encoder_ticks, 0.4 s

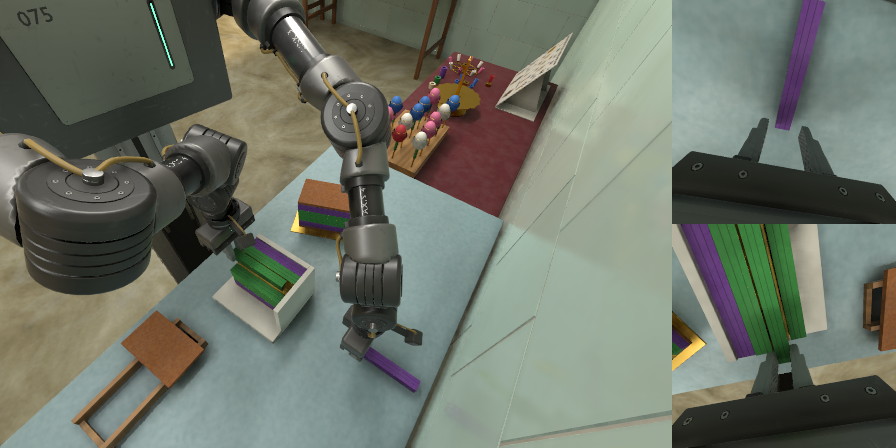R joints 83 -15 -118 113 -68 -16 24, 285 27 113, 0 -1 -100, 22 -98 1, 17. L joints 77 -2 -122 44 -58 12 -25, 609 111 44, -1 0 -100, 21 -98 0, 43. Torso joints 918. Base. Camera 708 -108 741, -41 45 -79, 69 72 5
2997,1879,708,3336,1269,1868,2319,17,2923,2028,659,2546,1383,2190,1762,43,918,0,0,2048

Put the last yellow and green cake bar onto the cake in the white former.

2996,1880,709,3334,1270,1869,2321,31,2889,2004,637,2481,1406,2205,1743,16,918,0,0,2048
